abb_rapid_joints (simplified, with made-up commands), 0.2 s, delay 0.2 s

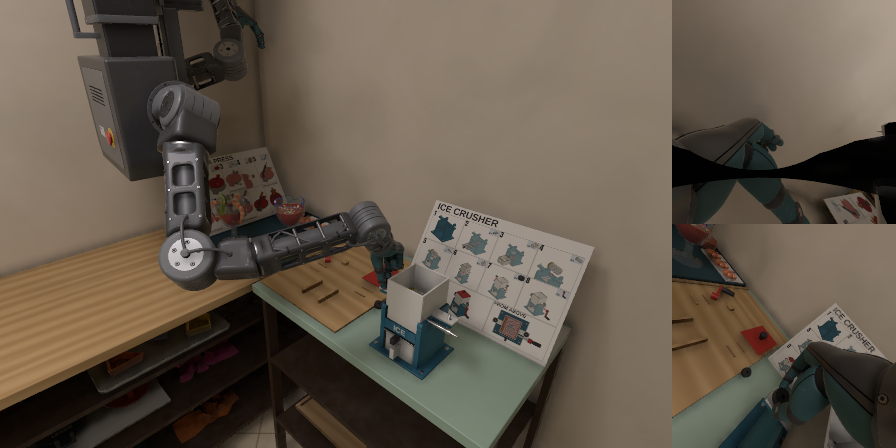R joints -31 35 41 108 68 -68 -48, 352 -560 1019, 5 -11 -99, 92 39 0, 10, tips 14 29 125, 17 65 125, 7 44 70, -10 41 62. L joints 103 -20 53 87 -64 -115 -54, 532 393 1544, 0 0 -100, -100 0 0, 96, tips 15 12 123, 21 -106 124, 4 -106 125, -13 -107 122. Torso joints 616. Base. Camera -262 -1113 1551, 57 70 -42, 77 -63 0
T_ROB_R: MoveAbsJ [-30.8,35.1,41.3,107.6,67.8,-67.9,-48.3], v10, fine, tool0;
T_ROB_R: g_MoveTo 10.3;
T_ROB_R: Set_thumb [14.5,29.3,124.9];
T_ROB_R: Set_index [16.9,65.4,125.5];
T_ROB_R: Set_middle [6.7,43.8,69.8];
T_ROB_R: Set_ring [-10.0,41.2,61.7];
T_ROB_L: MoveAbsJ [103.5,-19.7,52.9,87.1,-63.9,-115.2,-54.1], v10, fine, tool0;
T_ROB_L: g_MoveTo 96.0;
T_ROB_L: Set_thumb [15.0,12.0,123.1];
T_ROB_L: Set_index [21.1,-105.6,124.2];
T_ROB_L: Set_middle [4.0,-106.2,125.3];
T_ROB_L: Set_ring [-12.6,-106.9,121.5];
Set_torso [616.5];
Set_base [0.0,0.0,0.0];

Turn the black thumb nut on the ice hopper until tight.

T_ROB_R: MoveAbsJ [-30.8,35.1,41.3,107.6,67.8,-67.8,-48.2], v10, fine, tool0;
T_ROB_R: g_MoveTo 17.3;
T_ROB_R: Set_thumb [14.3,24.4,124.4];
T_ROB_R: Set_index [16.9,69.4,125.0];
T_ROB_R: Set_middle [6.6,43.8,69.5];
T_ROB_R: Set_ring [-10.0,41.2,61.5];
Set_base [-0.2,0.0,0.0];
